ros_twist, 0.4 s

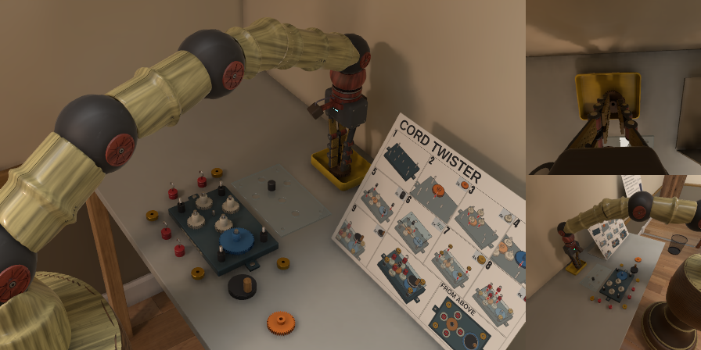R 814 259 43, 0 0 -100, 5 -100 0, 14. Base. Camera 42 -740 1034, 38 67 -64, 87 -50 -1

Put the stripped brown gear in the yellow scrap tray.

twist: {linear: {x: -0.002, y: -0.001, z: -0.018}, angular: {x: 0.00, y: 0.00, z: 0.00}}
gripper: {position: 0.000}
cmd_vel: {linear: {x: 0.000, y: 0.000}, angular: {z: 0.000}}
